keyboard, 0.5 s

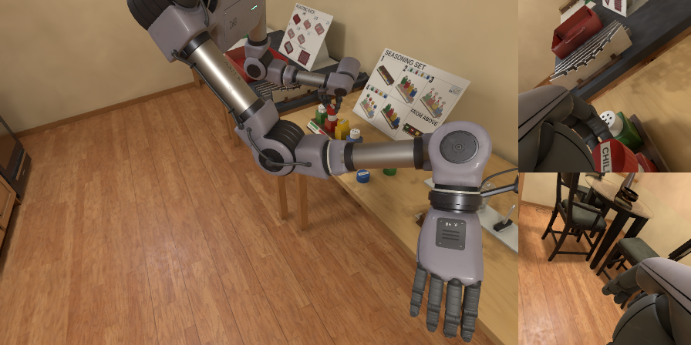R 239 485 243, 11 99 -8, -40 -3 -92, 96, tips 15 -12 123, 26 105 124, 5 106 125, -16 106 122, -40 102 103. L 216 671 1159, 0 100 1, 44 1 -90, 37, tips 15 -19 124, 23 -71 125, 5 -70 125, -12 -42 56, -28 -40 51. Base. Camera 809, -8 64 76, 99 13 0

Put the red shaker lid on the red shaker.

L> f9 s2 x14 thumb 2 0 1 ring 0 -1 -1 little 0 -1 -1
